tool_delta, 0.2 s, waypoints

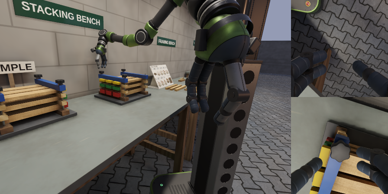R -335 111 1185, 0 100 -1, 23 1 97, 50, tips 0 -34 146, 12 33 147, -12 33 147. L 119 95 259, 0 100 0, 26 0 -96, 37, tips 0 28 145, 12 -26 146, -12 -27 147. Base. Camera 354, 1 28 96, 100 -4 0

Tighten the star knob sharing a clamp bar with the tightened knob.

R500500504499500501501t500500500i500500500m500500500 L500500500500500500501t500500500i500501500m500500500 B500500500
